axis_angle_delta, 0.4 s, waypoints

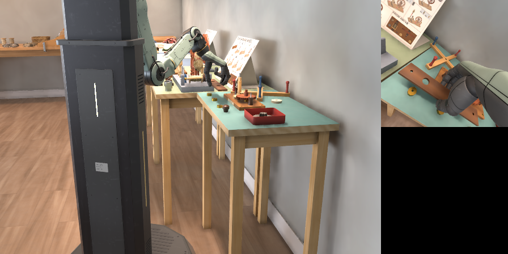R 578 -235 879, 0 1 -100, 42 -91 -1, 38, tips 19 28 148, 31 85 150, 8 85 150, -13 52 68. Base. Camera -1243 -601 1216, 92 25 -29, 26 -97 -1

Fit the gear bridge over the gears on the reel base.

position: -3.4 -8.8 7.7; rotation: 0.12 -0.19 -0.97 0.5; gripper: 2.3; thumb: 0.3 3.1 -0.9; index: -0.2 -1.6 -0.4; middle: -0.1 -1.6 -0.5; ring: 0.0 -0.1 0.0
base: 0.0 0.0 0.0
